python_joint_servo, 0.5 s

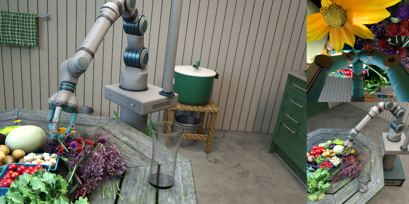R joints -22 13 27 94 36 17 -115, 621 232 851, 44 35 -83, -32 92 23, 1, tips 0 -9 178, 10 6 179, -9 5 178. Camera 1110 1178 1365, -69 -64 -32, -70 71 10
arm.servo_j([-0.382, 0.228, 0.463, 1.638, 0.624, 0.288, -2.008])
arm.gripper.move(0.001)
arm.move_thumb(0.000, -0.009, 0.178)
arm.move_index(0.010, 0.006, 0.179)
arm.move_middle(-0.009, 0.005, 0.178)

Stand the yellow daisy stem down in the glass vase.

arm.servo_j([-0.388, 0.197, 0.425, 1.668, 0.543, 0.318, -1.919])
arm.gripper.move(0.000)
arm.move_thumb(0.000, -0.003, 0.175)
arm.move_index(0.000, 0.000, 0.172)
arm.move_middle(0.000, 0.002, 0.173)
